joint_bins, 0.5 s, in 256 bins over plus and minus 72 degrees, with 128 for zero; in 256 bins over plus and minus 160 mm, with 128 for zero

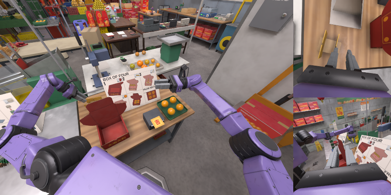R joints 80 2 100 48 140 92 -114, 504 165 1134, -53 85 2, 85 53 -6, 24. L joints 133 113 58 75 65 113 -112, 336 650 938, 29 -40 -87, -70 -71 10, 28. Torso joints 762. Base. Head 26 48. Camera 121 37 1476, 60 30 -75, 44 -90 0

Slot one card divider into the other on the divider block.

128 127 128 127 128 128 128 65 129 127 125 121 130 123 119 76 128 128 128 128 128 128
